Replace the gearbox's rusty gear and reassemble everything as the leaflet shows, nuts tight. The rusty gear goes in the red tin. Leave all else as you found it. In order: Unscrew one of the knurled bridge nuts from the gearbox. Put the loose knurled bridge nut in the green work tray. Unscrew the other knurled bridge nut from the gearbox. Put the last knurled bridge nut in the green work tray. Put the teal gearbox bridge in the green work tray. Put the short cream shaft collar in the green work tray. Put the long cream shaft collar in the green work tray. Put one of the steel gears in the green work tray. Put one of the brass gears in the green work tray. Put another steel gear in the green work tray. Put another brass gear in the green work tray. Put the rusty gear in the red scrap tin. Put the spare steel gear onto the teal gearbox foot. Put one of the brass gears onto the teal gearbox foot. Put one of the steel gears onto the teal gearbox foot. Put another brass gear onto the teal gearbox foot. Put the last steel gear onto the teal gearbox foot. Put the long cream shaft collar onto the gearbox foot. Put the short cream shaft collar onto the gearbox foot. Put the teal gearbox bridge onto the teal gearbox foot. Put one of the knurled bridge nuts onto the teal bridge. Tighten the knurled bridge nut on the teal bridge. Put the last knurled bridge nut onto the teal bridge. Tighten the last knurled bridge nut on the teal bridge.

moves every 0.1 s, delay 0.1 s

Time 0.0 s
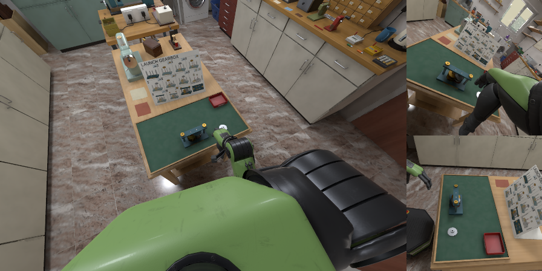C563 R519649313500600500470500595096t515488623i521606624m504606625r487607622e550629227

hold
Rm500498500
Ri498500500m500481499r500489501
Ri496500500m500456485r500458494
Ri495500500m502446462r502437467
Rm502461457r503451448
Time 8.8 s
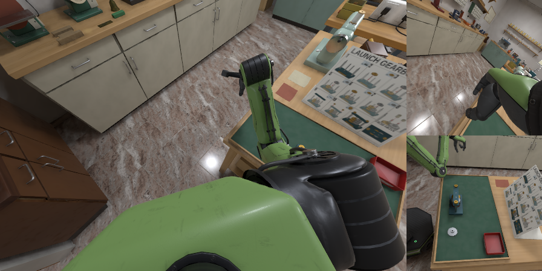C563 R543609364504599509532490594023t515521625i515573625m506544574r490540566e566617295

R501500499500501500500
R501500499 B493500501
B480500500
B464500500
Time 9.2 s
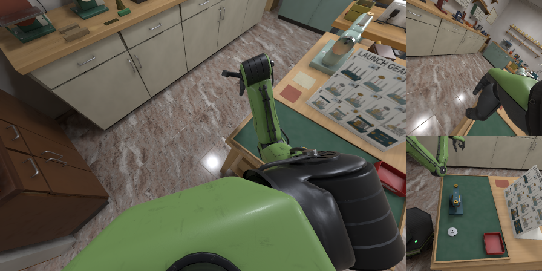C564 R544610363504600509533490594023t515521625i515573625m506544574r490540566e565617296

B452500499
B445500499
R500499499 B446500500
B453500500
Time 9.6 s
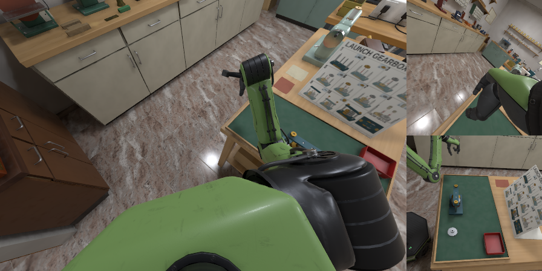C563 R544609364504599509533490594023t515521625i515573625m506544574r490540566e564617299

B466500500
B482500500
B495500496
B500500486
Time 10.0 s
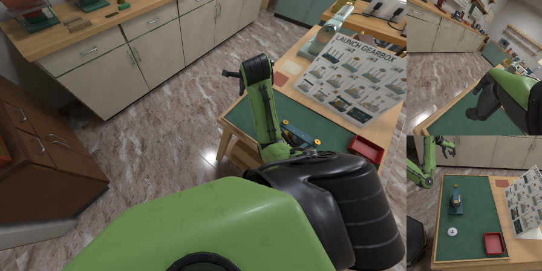C563 R544609364504599510533490594023t515521625i515573625m506544574r490540566e565617297

B501500472
B501500459
R502499498 B500500448
B500500438
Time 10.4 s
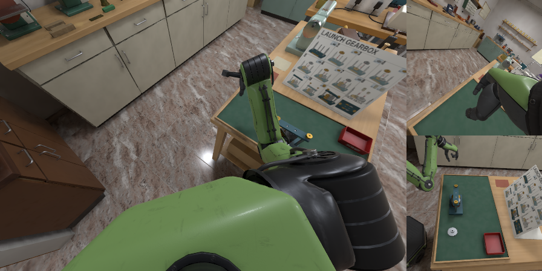C563 R544609364504599509533490594023t515521625i515573625m506544574r490540566e564617297

R500500500 B500500431
B500500425
B500500422
B500500421
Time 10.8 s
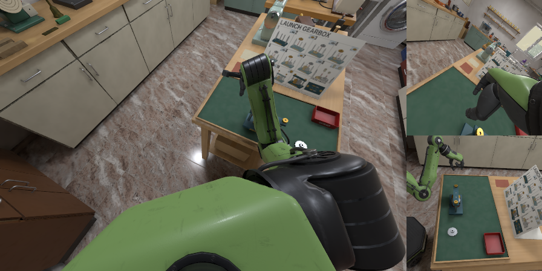C563 R544609364504599509533490594023t515521625i515573625m506544574r490540566e563617298

B500500423
R500500500 B500500427
B500500433
B500500441
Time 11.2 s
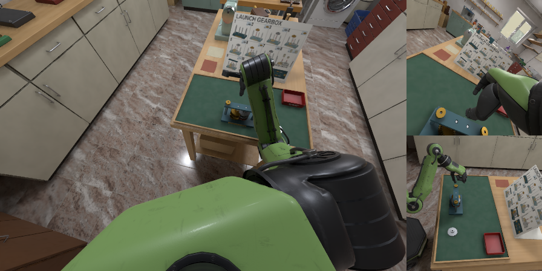C563 R544609364504599509533490594023t515521625i515573625m506544574r490540566e563617297

B500500450
B500500462
R499500500 B500500475
B500500489
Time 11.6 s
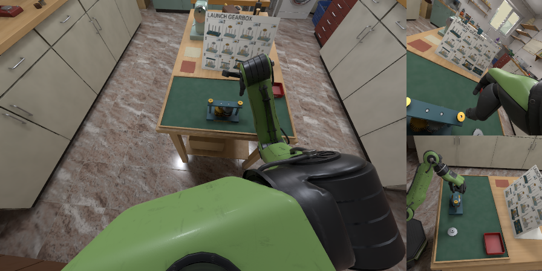C563 R544609364504599509533490594023t515521625i515573625m506544574r490540566e565617296

hold
R499500501
hold
hold
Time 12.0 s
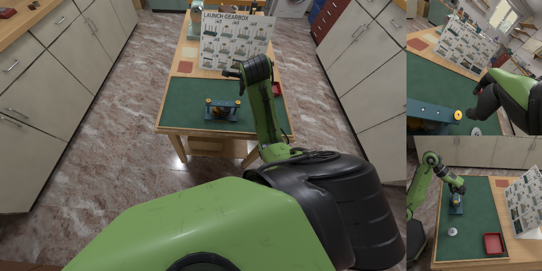C563 R544609364504599509533490594023t515521625i515573625m506544574r490540566e565617296

hold
R499506500503507506500
R498513499506515513500
R498519498508521520500
R498520497509524523500
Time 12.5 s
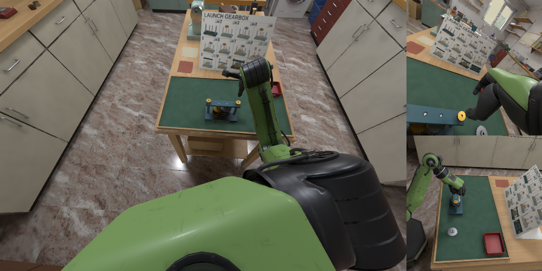C563 R543612364496599513543490590023t515521625i515573625m506544574r490540566e567618293

R499521496510526525500
R500519495510525525500
R501516495508522522500
R501512496506518518500
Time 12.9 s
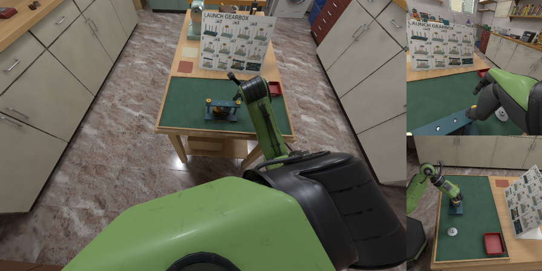C563 R542620363470590532574500568023t515521625i515573625m506544574r490540566e572622282

R500507497503510511500
R500503499501504504500
hold
hold
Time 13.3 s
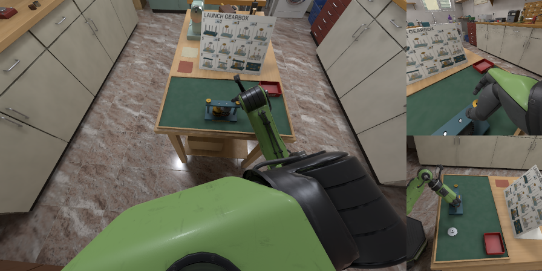C563 R541623362461582543583511554023t515521625i515573625m506544574r490540566e574623277

hold
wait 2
R500504500500499500500
R500509500
R501512499500499500500
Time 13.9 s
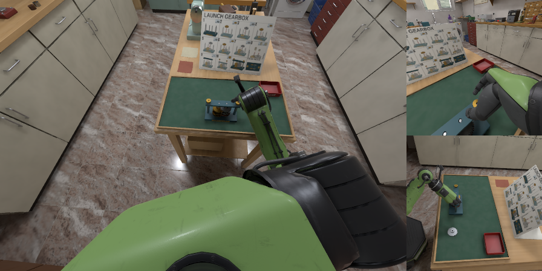C563 R542624362461582542583511555023t515521625i515573625m506544574r490540566e574623276

R501512499500499500500
R501509499
R501505500500499500500
R500504500
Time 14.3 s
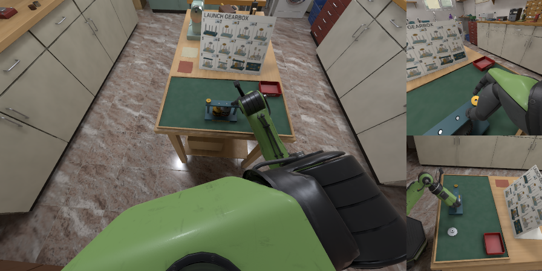C563 R542629362461582542582511556023t515521625i515573625m506544574r490540566e575623273

R500504500500499500500
hold
hold
hold
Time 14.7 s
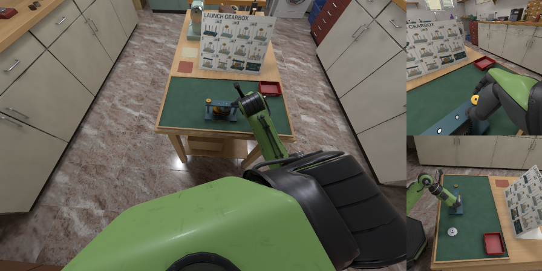C563 R542629362460582542582511557022t516521625i515574625m506544574r490540566e575623272

R501500499t499499500
R502498497500501500500i500499500
R503497495
R503496495500502500500t499505500i499495500
R502497496i500489500
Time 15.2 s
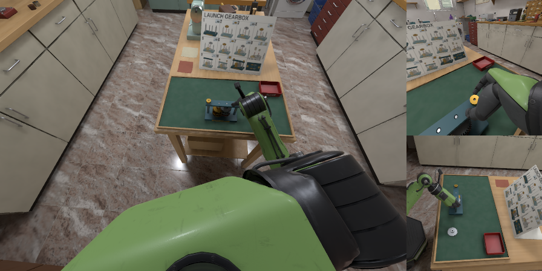C563 R543628361461582542582510556023t515521625i515573626m506544574r490540566e576623272

Rt500505500i500494500
Rt500505500i500497500
Rt500505500i500499499
Rt501502499i501494498m500500499
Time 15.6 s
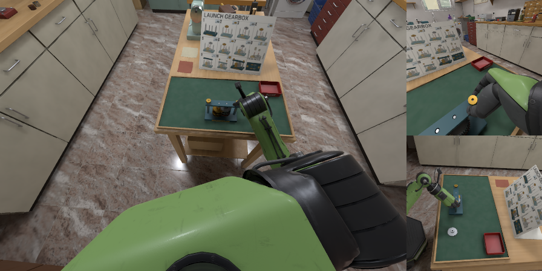C563 R543628360461582542583511555013t515528625i515568626m506543574r490540566e577623272

Rt501505498i501489497m500500498r500500498
Ri501490498m500500497r500500497
Ri501491498m500500497r500500497
Rt500504499i501490498m500500497r500500497
Rt500505499i501489498m500500497
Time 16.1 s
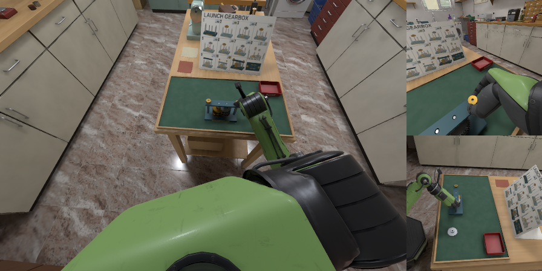C563 R543628360461582542583511555009t515531623i515566625m507544571r490540563e577623272

Rt501506498i502488497m500500497r500501498
R499500500t501508498i502487496r500501498
R499500501499498497500t501509498i502486496
R498498503491486485500i502486496m500500499r500501499
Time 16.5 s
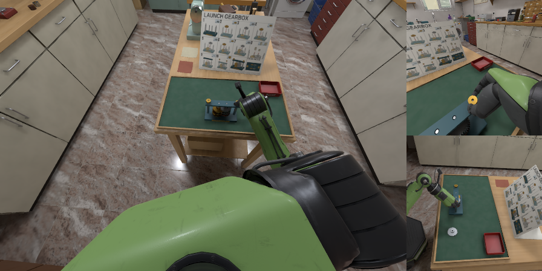C563 R543628360462582542583510555008t515531623i515565625m507544568r490541560e577623272

R496497505484472472500t501513496i502484495
R495497505482462467500t501514496i503483495m500500499r500501499
R494498504484458467500t501515495i503482494m500500499
R494499503487455468500
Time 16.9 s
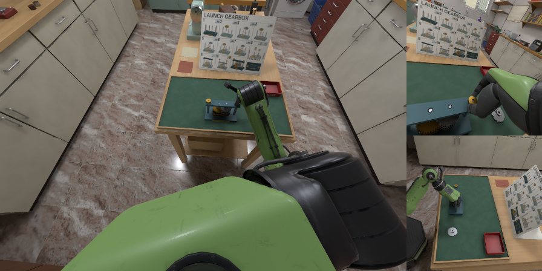C563 R543628361486598512554497584008t516531623i515564625m507544567r490542559e570623280

R494500501490454469500t501517495i503480493m500501498r500500499
R494501500493454470500t501518494i504479492
R494501499495453469500
R495502497498453469500t502521493i504477492m500500499r500500499
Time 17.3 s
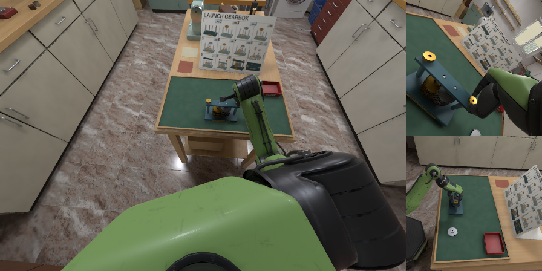C563 R542628361527596504489499599008t516531624i516563625m507545565r490542558e564623285

R496503496501457470500t502519494i503479493m500500499r500501498
R497502497501473481500t500512496i501487496m500500498
R498501498500489493500t499509498i501490497
Ri501489497r500500499
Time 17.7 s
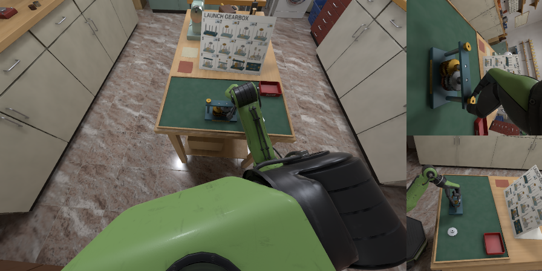C563 R542628361551582525444510582009t517530624i515563625m507545563r490543556e562626280

R500501500500500500500t499511497
Rt499512496
Rt499511497
R500500500t499508498i501491498
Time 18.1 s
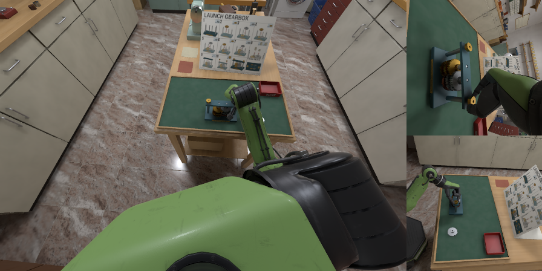C563 R542628361551582525444510582009t516530624i515563625m507545563r490543556e562626279

Rt500502499i501497499
R500500500499503502500t500499500i500501500
R502499502499519513500t500498500i500502500
R503498503499536525500t500497500i500503500
R504498504500544530500t500496500i500503500
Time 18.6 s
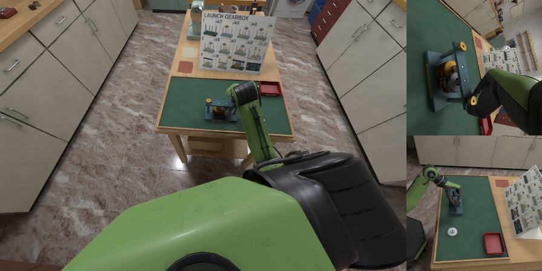C563 R542628361544588515458505591012t516528624i515566626m507545563r490543556e562625281

R505498502503546530500i500504499m500499505r500498504
R506498501506547530500i500503500m500498507r500499505
R505499499509546530500t499499500m500498507r500499505
R505500498512545531500m499500506r500499506
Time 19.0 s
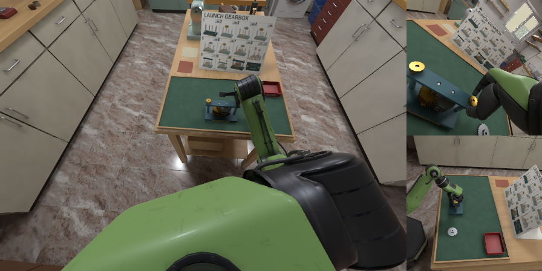C563 R542628361506600502524496597017t516525624i515570625m507543568r490542560e565623285

R505501496514544532500t499504500i500496500m499501505r500499506
R505502495517541534500i500494500r500499504
R505502495519536533500i500494500
R503501497513522522500t500501500i500498499
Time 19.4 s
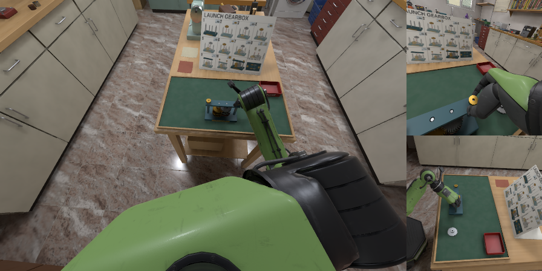C563 R543628361468589532576504565012t515528624i515567626m506543574r490540566e573623277

Rt500503499i500495498m500500499r500500499
Rt501509498i501489497m500500497r500500497
Rt501514496i502484495
Ri503484495m500500497r500500497
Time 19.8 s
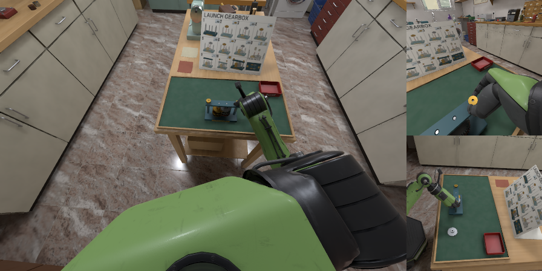C563 R543628361462582542583511555009t515530624i515564625m506544572r490540564e577623272

R500499499500500500500t502514496i503484495m500500497r500500497
Rm500500497
Rm500500497r500500497
Rm500500497
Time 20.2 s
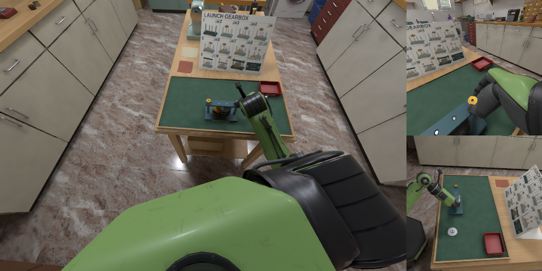C563 R543628361462582542583510555008t515530624i516563625m506544569r490540561e577622272

Rm500500497r500501497
hold
R499499499m500500497r500501498
hold
hold
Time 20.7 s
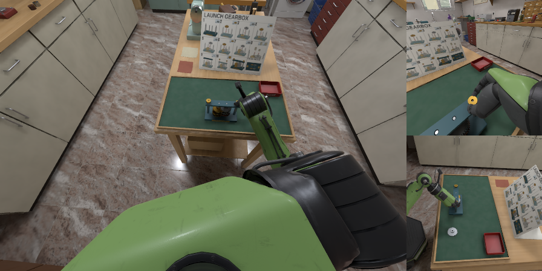C563 R543628361462582542583510555008t515530624i516564625m506544565r490541557e577622272

R497498502491486485500m500501499r500501499
R495496504483470471500
R494496505481461466500
R494498504484458467500
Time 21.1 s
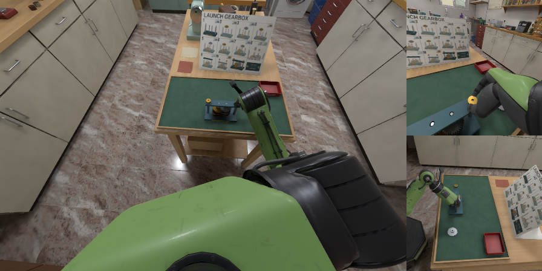C563 R543628361473593526572502570008t516531623i516564625m506545563r490542556e572623278

R494499502487455469500
R494499501490454469500
R494500500493453469500
R494501498496453469500
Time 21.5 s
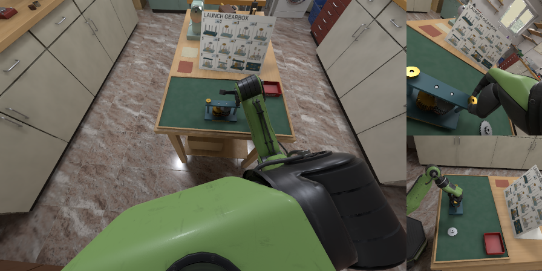C563 R542628361512599501515497599008t515531623i516564625m506545563r490542556e565623285

R495502497499453469500
R495502496501457471500t501510497i501488496r500501500
R496502497501473481500t500504499i500496499r500501500
R498501499500493495500t499499500i500501500r500499500
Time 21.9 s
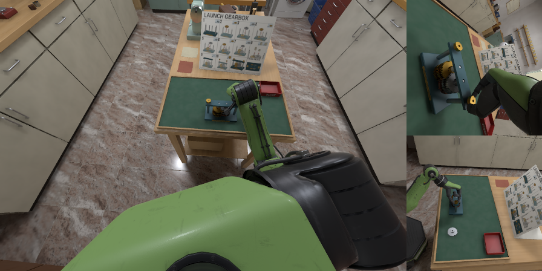C563 R542628361548585520451507587009t516531624i515564625m506545563r490543556e562625281

R501499501499517512500t499499500i501502500r500499500
R503498503498535524500t500498500i501503500
R504498503500544530500t500497500i500503500
R505498502503547531500i500502500
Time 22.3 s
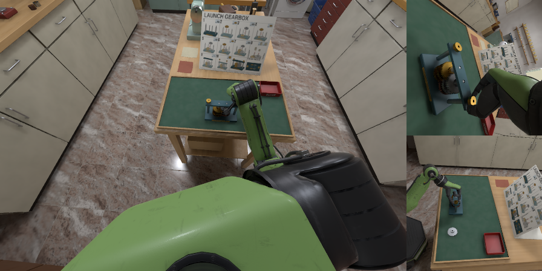C563 R542628361541591512465503594012t515528624i516566625m506545563r490542556e562625283

R506498501506547530500t500498500m500499503r500499503
R506499499508546530500t500498500i500501500m500499506r500499505
R505500498511545531500i499501500m500500507r500499506
R505501497514544532500t499503500i499498500m500500509r500499507
